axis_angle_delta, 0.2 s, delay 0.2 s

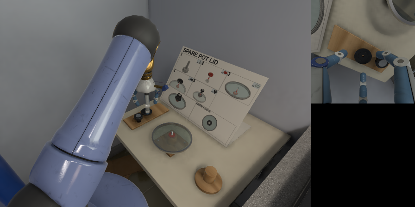R 380 460 885, -1 -1 -100, -97 -26 1, 76, tips 0 -51 147, 37 22 147, -38 22 147. Base. Camera 167 -171 1398, 30 74 -60, 92 -38 0

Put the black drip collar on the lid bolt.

position: 0.0 0.0 -0.3; rotation: 0.72 -0.15 0.68 0.2; gripper: 5.6; thumb: 0.0 1.0 -0.1; index: -0.7 -0.4 -0.1; middle: 0.9 -0.5 -0.1
base: 0.0 0.0 0.0
